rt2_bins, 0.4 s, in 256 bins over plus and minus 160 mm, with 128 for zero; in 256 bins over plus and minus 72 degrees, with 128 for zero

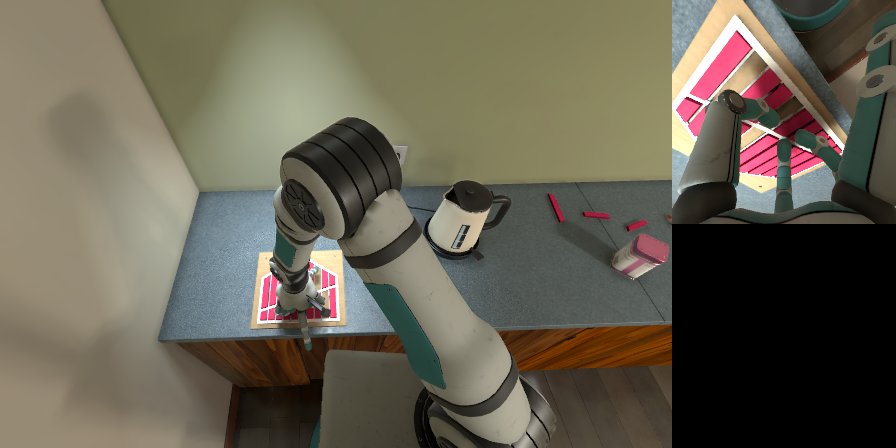R 351 313 37, 2 0 -100, -1 100 0, 27, tips 0 -22 133, 112 -36 129, 12 17 133, -12 17 133, -109 -35 132. Base. Camera 14 195 905, 59 3 -81, 6 -100 0

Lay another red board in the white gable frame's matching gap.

0 148 68 137 128 128 71 211 128 128 128 128 128 128 128 128 128 128 128 128 128 128 128 128 128 128
